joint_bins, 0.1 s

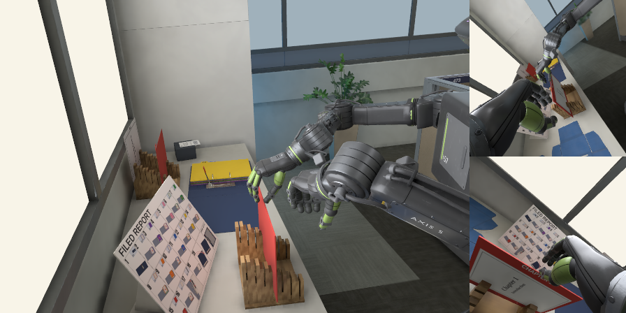R joints 83 22 -83 99 34 -71 69, 578 18 284, 29 8 -95, 92 24 30, 11, tips 15 34 125, 21 60 126, 4 60 125, -13 61 122, -27 63 109. L joints 96 75 -78 100 130 -69 -45, 442 274 392, 9 -23 -97, -34 91 -25, 29, tips 15 -25 124, 21 -69 125, 4 -69 125, -12 -70 122, -27 -72 109. Torso joints 442. Base. Camera 482 895 775, 17 -91 -38, -99 -16 -7

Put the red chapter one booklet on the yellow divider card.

126 127 127 127 125 129 129 30 128 128 128 128 128 128 128 128 128 128 128 128 128 128 128 128 128 128 128 128 128 128 77 128 128 128 128 128 128 128 128 128 128 128 128 128 128 128 128 128 128 128
